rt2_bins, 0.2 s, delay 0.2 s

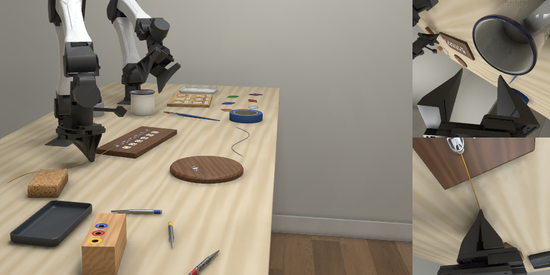R 217 -516 13, -3 -10 -99, 94 -33 1, 0. L 215 37 109, 33 -73 -60, 52 67 -52, 75. Camera 753 -1812 432, -18 95 -26, 98 19 1

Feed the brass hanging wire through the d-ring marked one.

0 131 131 128 126 124 131 254 128 128 128 128 128 128 0
